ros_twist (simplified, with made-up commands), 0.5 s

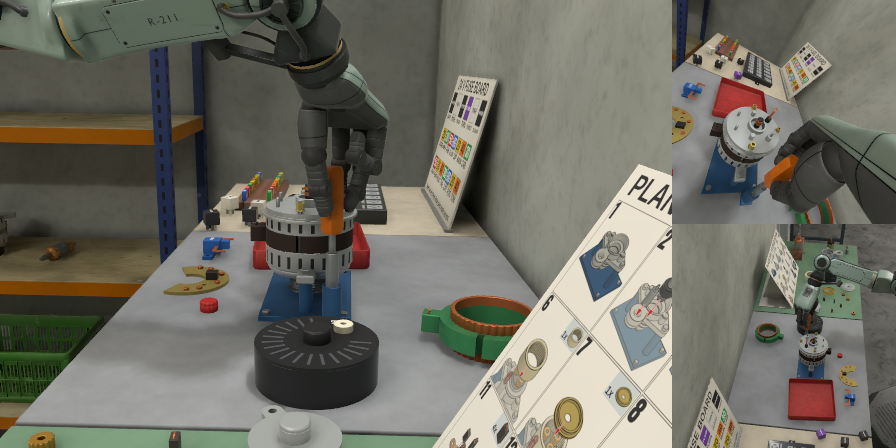R 584 -288 165, 0 0 -100, 85 52 0, 19, tips 20 37 148, 31 76 150, 8 73 149, -13 51 67. Base. Camera 238 -950 323, 45 86 -25, 89 -46 2

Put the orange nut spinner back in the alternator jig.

twist: {linear: {x: 0.000, y: 0.001, z: -0.043}, angular: {x: 0.00, y: 0.00, z: 0.00}}
gripper: {position: 0.004}
thumb: {thumb_x: 0.000, thumb_y: 0.000, thumb_z: 0.000}
index: {index_x: 0.000, index_y: 0.000, index_z: 0.000}
middle: {middle_x: 0.000, middle_y: 0.000, middle_z: 0.000}
ring: {ring_x: 0.000, ring_y: 0.000, ring_z: 0.000}
cmd_vel: {linear: {x: 0.000, y: 0.000}, angular: {z: 0.000}}
